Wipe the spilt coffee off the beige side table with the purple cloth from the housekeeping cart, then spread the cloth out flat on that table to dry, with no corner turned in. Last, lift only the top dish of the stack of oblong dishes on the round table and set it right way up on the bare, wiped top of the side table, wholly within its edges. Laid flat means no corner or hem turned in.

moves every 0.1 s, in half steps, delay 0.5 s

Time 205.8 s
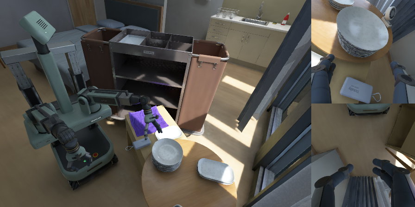C541 R413714357508599493576499566045t500468645i512530647m488530647e391662376 L507724423524581446429477433126t500575645i512425646m488426647e469679464

L484526489525512507500
hold
hold
hold
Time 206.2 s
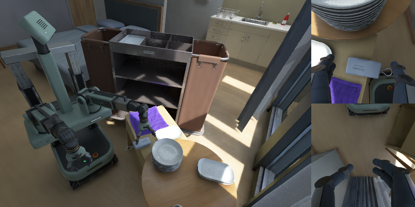C541 R413714357508599493576499566045t500468645i512530647m488530647e391662376 L496738425508598484417498445126t500575645i512425646m488426647e469682446

Lt500508497i500493497m500493497
Lt500510496i500491496m500490496
Lt500508496m500491496
hold
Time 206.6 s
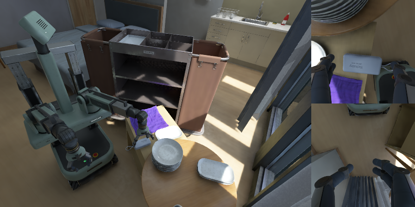C541 R413714357508599493576498566045t500468645i512530647m488530647e391662376 L494742423505600495414501449126t500575645i512425646m488426647e470684440

hold
Lt500501499
hold
hold
hold
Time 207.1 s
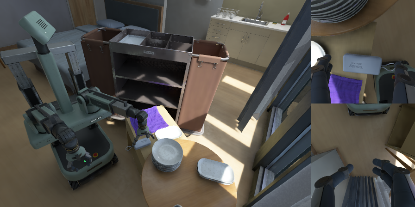C541 R413714357508599493576498565045t500468645i512530647m488530647e391662376 L494742423505600495414501449126t500583642i512418643m488418643e470684440

L496516505
L495534509
L492552512
L492560514
L492556512
L495548509
